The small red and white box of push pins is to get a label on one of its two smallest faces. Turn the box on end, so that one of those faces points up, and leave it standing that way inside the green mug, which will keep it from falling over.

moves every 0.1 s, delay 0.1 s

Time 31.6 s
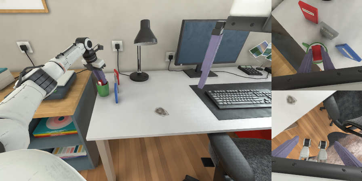C534 R554543305500600500578500437128e573488233 L446604427515595527588500452029e421553337

L500515500
L500509500
L500505499
hold
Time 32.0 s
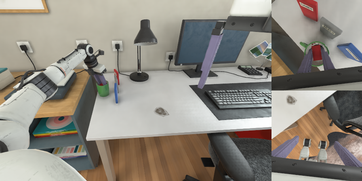C534 R554542305500600500578500437128e573488233 L446610427515595527588500452029e421556336

hold
hold
L500501500500500500510
L500501500500500500505
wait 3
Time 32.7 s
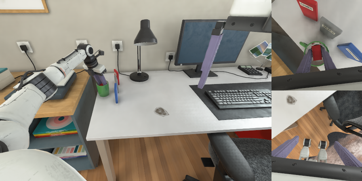C534 R554543305500600500578500437128e573488233 L446610427515595527588500452034e420556336

hold
L500497500
L499491499
L498481498
L497471496
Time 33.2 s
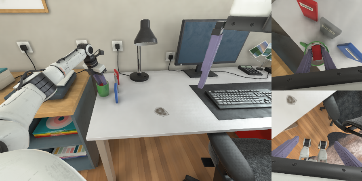C534 R554543305500600500578500437128e573488233 L446609427515595527588500452034e420555336

L497463494500500500540
L496457492500500500540
L495459491499500500540
L496468492499500500540
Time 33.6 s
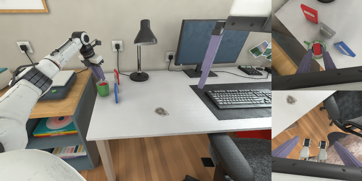C534 R554543305500600500578500437128e573488233 L444593424515595528588500452035e418550336

L498481495500500500540
L499492498500500500540
L500499500500500500532
hold
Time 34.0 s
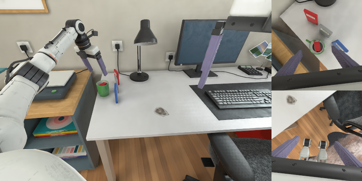C534 R554542305500600500578500437128e573488234 L443583422515595527588500452115e417547336

hold
hold
hold
hold
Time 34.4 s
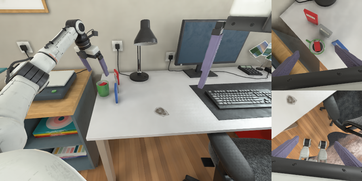C534 R554543305500600500578500437128e573488233 L443584422515595527588500452127e418547336

hold
hold
hold
hold
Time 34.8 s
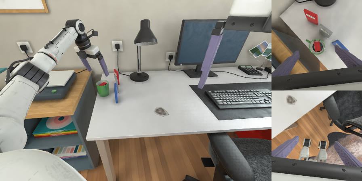C534 R554542305500600500578500437128e573488233 L443584422515595527588500452127e418547336

done
